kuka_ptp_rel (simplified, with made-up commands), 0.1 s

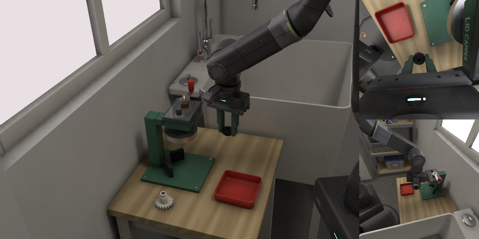R joints 24 25 101 0 55 -76, 399 -221 144, 0 0 -100, 79 -61 0, 30. Torso joints 344. Camera 544 700 761, -1 -85 -53, -100 5 -7

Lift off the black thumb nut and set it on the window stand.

PTP_REL {A1 0.13, A2 2.17, A3 1.66, A4 -0.05, A5 -3.80, A6 8.39}
GRIP(0.0)
